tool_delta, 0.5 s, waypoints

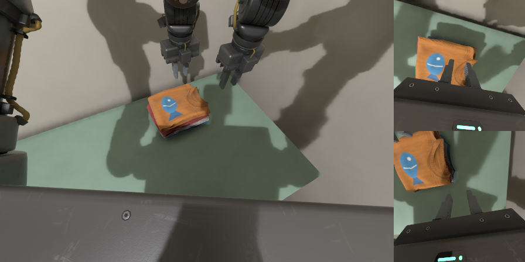R 99 322 371, -13 99 7, 88 8 46, 34. L -60 356 461, -9 99 9, 89 4 46, 26. Base. Camera 528, 0 86 51, 100 0 0

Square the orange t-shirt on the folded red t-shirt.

R500500500 L480443490496499500504 B500500500
